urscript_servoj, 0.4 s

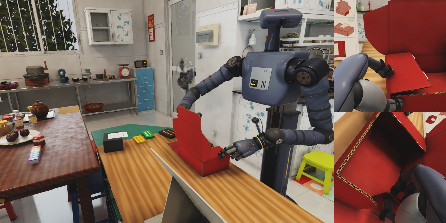R joints 44 39 -63 94 72 -52 -44, 516 -95 776, 18 -1 -98, 14 99 1, 0, tips 22 39 107, 19 52 109, 6 46 61, -10 43 56, -22 42 50. L joints -23 8 -4 126 30 -38 18, 429 116 817, 35 -61 -71, -94 -18 -30, 50, tips 16 -25 127, 23 -88 128, 6 -91 126, -10 -40 61, -21 -39 56. Torso joints 678. Base. Camera 1054 769 1299, -42 -86 -29, -89 45 -3
servoj([0.7717, 0.6741, -1.1027, 1.6483, 1.2610, -0.9054, -0.7605]) # right
rq_move(255) # right
set_thumb([0.022, 0.039, 0.107]) # right
set_index([0.019, 0.052, 0.109]) # right
set_middle([0.006, 0.046, 0.061]) # right
set_ring([-0.010, 0.043, 0.056]) # right
set_little([-0.022, 0.042, 0.050]) # right
servoj([-0.3977, 0.1391, -0.0749, 2.1931, 0.5193, -0.6706, 0.3074]) # left
rq_move(123) # left
set_thumb([0.016, -0.025, 0.127]) # left
set_index([0.023, -0.088, 0.128]) # left
set_middle([0.006, -0.091, 0.126]) # left
set_ring([-0.010, -0.040, 0.061]) # left
set_little([-0.021, -0.039, 0.056]) # left
set_torso([0.678])
set_base([0.000, 0.000, 0.0000])

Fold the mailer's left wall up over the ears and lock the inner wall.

servoj([0.7667, 0.6646, -1.1071, 1.6212, 1.2751, -0.9040, -0.7777]) # right
set_thumb([0.023, 0.060, 0.090]) # right
set_index([0.024, 0.033, 0.094]) # right
set_middle([0.006, 0.045, 0.063]) # right
set_little([-0.021, 0.042, 0.051]) # right
servoj([-0.3738, 0.1463, -0.1032, 2.1632, 0.4583, -0.6283, 0.3733]) # left
rq_move(141) # left
set_thumb([0.016, -0.019, 0.125]) # left
set_index([0.024, -0.084, 0.126]) # left
set_middle([0.006, -0.082, 0.124]) # left
set_ring([-0.010, -0.041, 0.064]) # left
set_base([0.000, 0.000, -0.0005])
